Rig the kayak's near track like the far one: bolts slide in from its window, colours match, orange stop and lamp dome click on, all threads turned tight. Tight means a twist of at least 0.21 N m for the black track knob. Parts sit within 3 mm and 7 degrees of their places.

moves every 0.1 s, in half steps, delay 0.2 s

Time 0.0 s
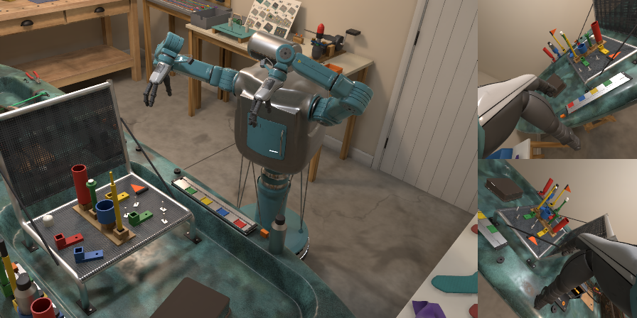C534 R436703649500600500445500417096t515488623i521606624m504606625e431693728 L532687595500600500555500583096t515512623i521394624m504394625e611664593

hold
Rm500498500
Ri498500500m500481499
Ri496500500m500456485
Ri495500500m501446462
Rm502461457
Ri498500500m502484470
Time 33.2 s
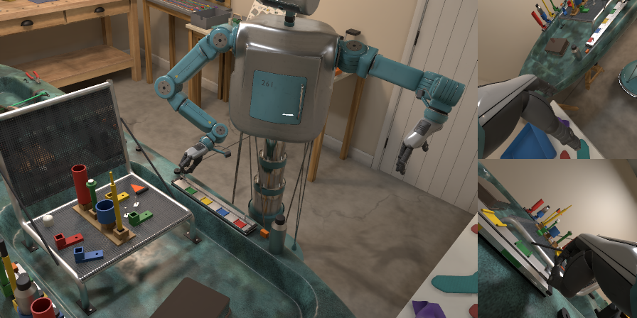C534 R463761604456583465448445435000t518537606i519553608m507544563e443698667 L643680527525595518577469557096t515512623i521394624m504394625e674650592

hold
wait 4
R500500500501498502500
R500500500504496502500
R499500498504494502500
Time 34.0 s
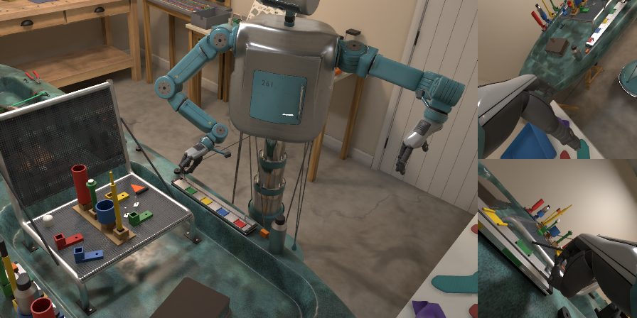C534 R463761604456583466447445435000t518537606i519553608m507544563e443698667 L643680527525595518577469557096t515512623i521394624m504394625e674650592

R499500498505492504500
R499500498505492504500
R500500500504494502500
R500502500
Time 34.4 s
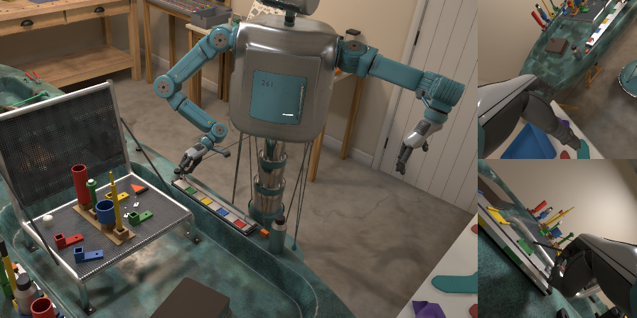C534 R463761604455583466452446430000t518537606i519553608m507544563e442696667 L643680527525595518577469557096t515512623i521394624m504394625e674650592

R500506500
R500510500
R500510500
R500510500
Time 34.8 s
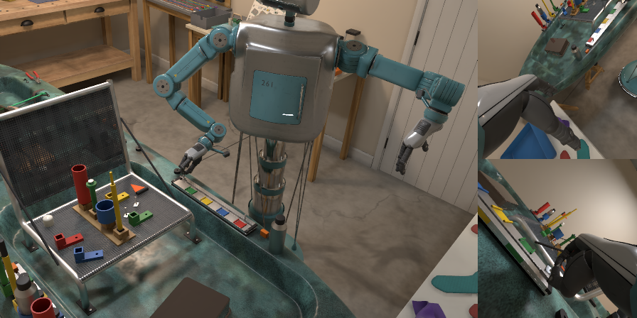C534 R463762604456583467454447429000t518537606i519553608m507544563e441696667 L643680527525595518577469557096t515512623i521394624m504394625e674650592

R501510502
R503508505
R505506507502500499500
R501502502509500489500
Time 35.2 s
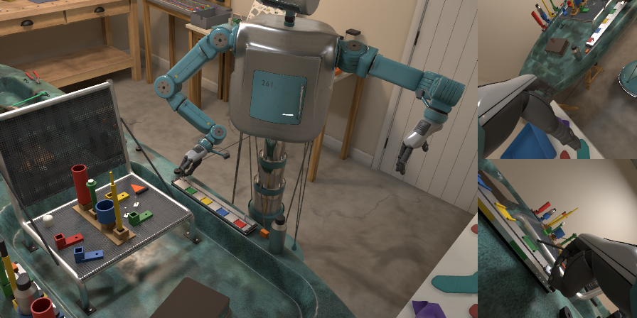C534 R463764604456583467454447429000t518537606i519553608m507544563e442697667 L643680527525595518577469557096t515512623i521394624m504394625e674650592

R496502498517502476500
R492502496523502470500e467462494
R494502495523502470500e467460491
R493502493520502472500
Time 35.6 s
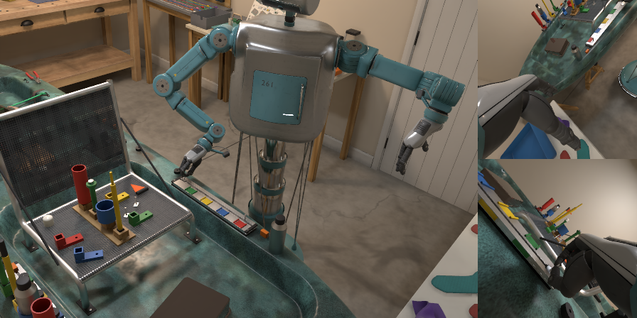C534 R464765605465590474448459425000t518537606i519553608m507544563e438693667 L643680527525595518577469557096t515512623i521394624m504394625e674650592

R491502494518502473500
R492502496516500474500
R494502495514500478500
R495502496508500487500
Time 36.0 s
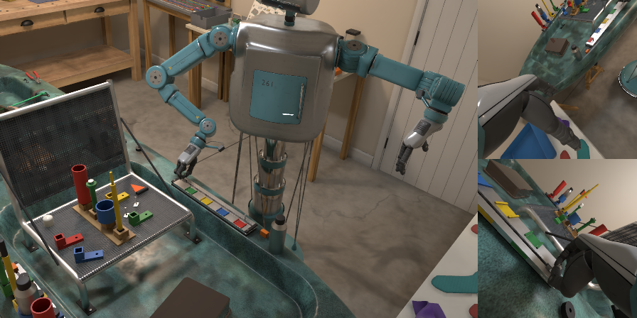C534 R463766604482598487441479422000t518537606i519553608m507544563e434687666 L643680527525595518577469557096t515512623i521394624m504394625e674649592

hold
R500500500
R500500500500500500500
Rt500503498i501497498
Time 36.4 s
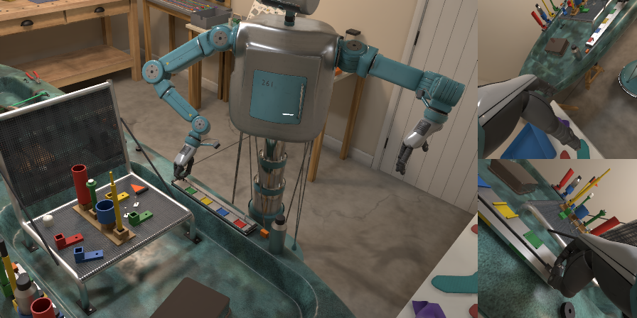C534 R462766604493600494439491421000t518537606i519553608m507544563e431683666 L643680527525595518577469557096t515512623i521394624m504394625e674649592

Rt500501499i500499499
Rt500499500i500501500
Rt500499500i500501500
Rt500498500i500502500
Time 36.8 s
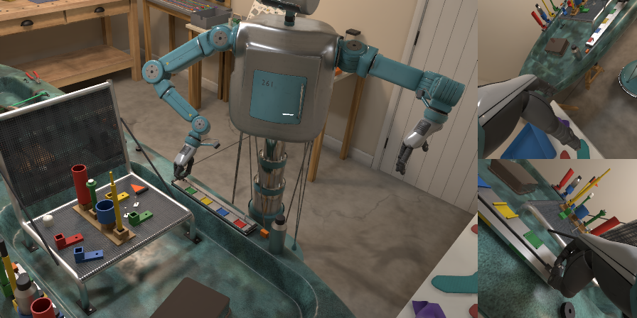C534 R462766604493600494439491421000t518536606i519553608m507544563e431683666 L643680527525595518577469557096t515512623i521394624m504394625e674649592

Rt500497500i499503500
Rt500494500i499507500m500500502
Ri499507500m500499506
Rt500499500m500498507
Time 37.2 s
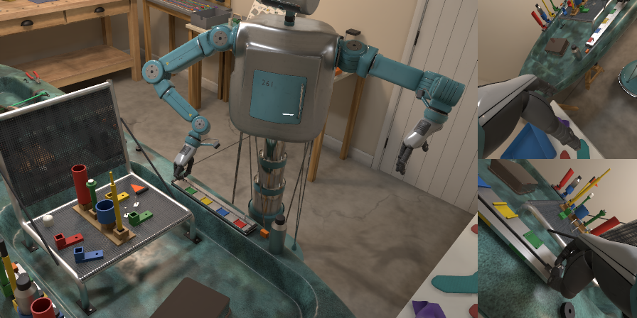C534 R462766604493600494439491421002t518533606i518556608m507544563e431683666 L643680527525595518577469557096t515512623i521394624m504394625e674649592

Rm500499507
Rm500500505
R491500501498500501500m500501504
R484500501494500502500
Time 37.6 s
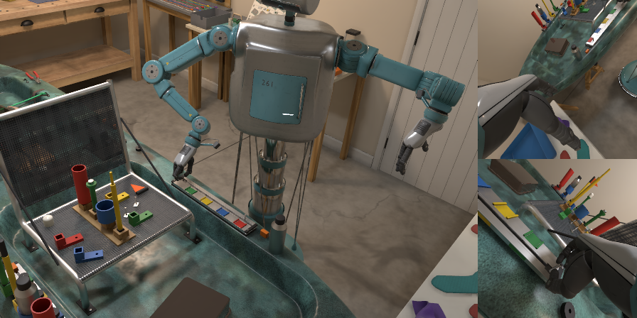C534 R462766604493600494439491421007t518531606i518562608m507543570e431683666 L643680527525595518577469557096t515512623i521394624m504394625e674649592

R479502498492500503500
R481506494492500503500
R493506490
R506502488497500502500
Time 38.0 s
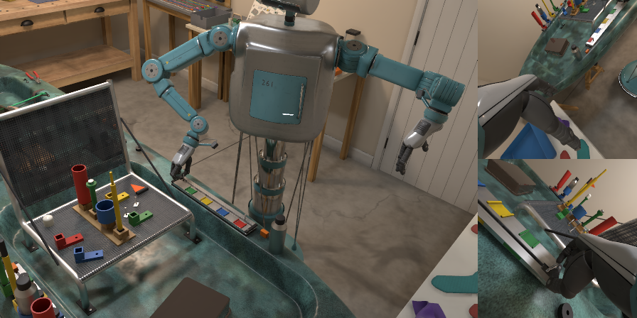C534 R459767603491599490440487421007t518531606i518562608m507543574e431682667 L643680527525595518577469557096t515512623i521394624m504394625e674649592

R513500487498500501500
R514500485
R519500482
R525500476
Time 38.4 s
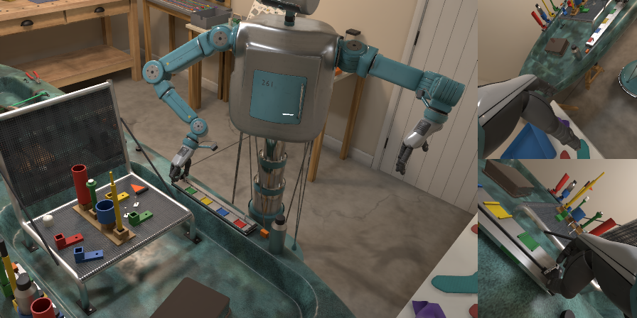C534 R460767601491599488440485422007t518531606i518562608m507543574e432685666 L643680527525595518577469557096t515512623i521394624m504394625e674649592

R536500468
R545500459
R553500449e533536456
R558500443e537538448
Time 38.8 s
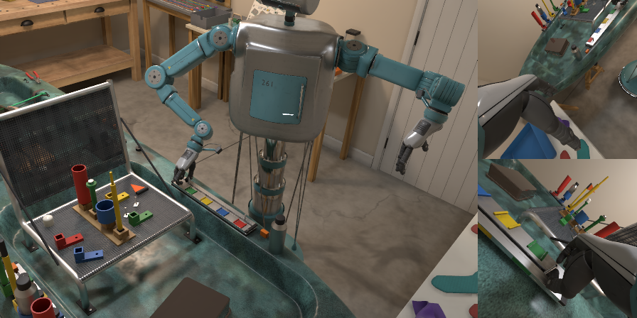C534 R466767595491599488440485422007t518531606i518562608m507543574e437691661 L643680527525595518576469557096t515512623i521394624m504394625e674649592

R561500444e543538449
R561500444e546534451
R559498445e551530450
R561498444e554528451
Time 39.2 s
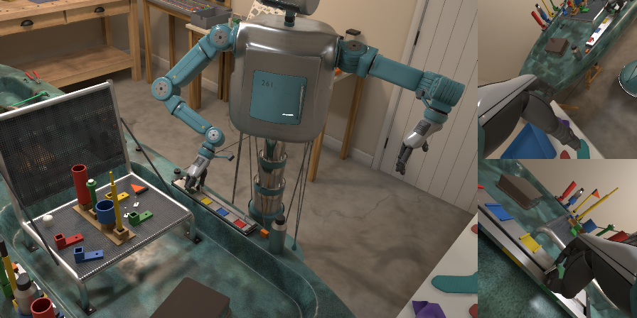C534 R477767584491599488440485422007t518531606i518562608m507543574e443697653 L643680527525595518576469557096t515512623i521394624m504394625e674650592

R561500444e555524450
R559500445e555520450
R554500448e553514457
R549500454e549510462
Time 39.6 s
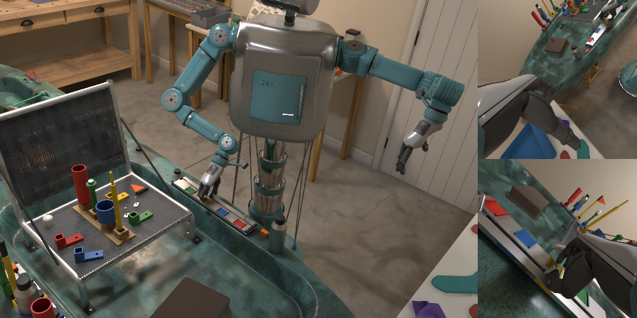C534 R490767572491599488440485422007t518531606i518562608m507543574e455703642 L643680527525595518576469557096t515512623i521394624m504394625e674649592

R537498465e537506469
R526500477e525502480
R514500488
hold
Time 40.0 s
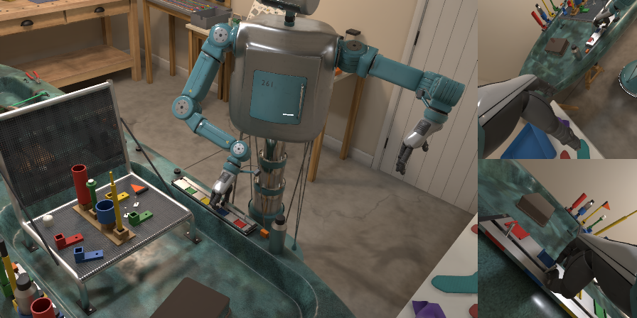C534 R501767563490599488440485422007t518531606i518562608m507543574e465705633 L643680527525595518577469557096t515512623i521394624m504394625e674650592

hold
hold
R498486501
R497468502
